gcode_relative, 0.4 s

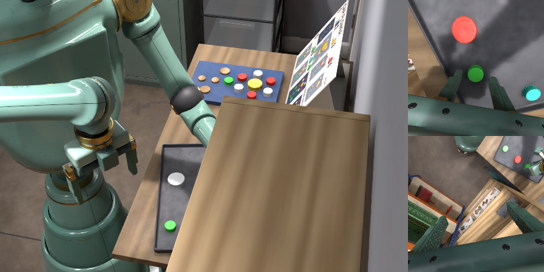R 482 -93 478, 0 0 -100, 0 100 0, 110. L 468 251 43, 0 -1 -100, -35 94 -1, 51. Base. Camera 1225 -389 1348, -58 42 -70, 61 79 -3

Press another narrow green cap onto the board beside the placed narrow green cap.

T2 G91 G1 X0.0 Y0.3 Z-19.4
